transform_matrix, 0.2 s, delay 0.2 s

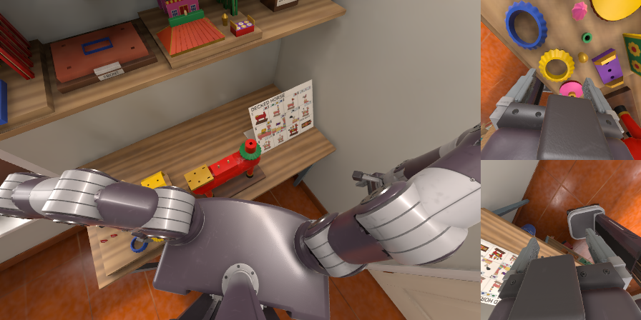R 256 -392 324, 0 -1 -100, -100 3 0, 94. L 44 409 100, 1 0 -100, 100 -8 1, 94. Base. Camera 2 11 976, 45 8 -89, 17 -99 0
right matrix: -0.035 -0.999 0.004 0.256 -0.999 0.035 -0.006 -0.392 0.006 -0.005 -1.000 0.324; gripper: 0.094
left matrix: 0.083 0.997 0.008 0.044 0.997 -0.083 0.001 0.409 0.002 0.008 -1.000 0.100; gripper: 0.094
base: 0.000 0.000 0.000

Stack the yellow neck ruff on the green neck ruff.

right matrix: -0.035 -0.999 0.005 0.256 -0.999 0.035 -0.008 -0.392 0.008 -0.005 -1.000 0.324
left matrix: 0.066 0.998 -0.001 0.034 0.998 -0.066 0.009 0.409 0.009 -0.001 -1.000 0.078
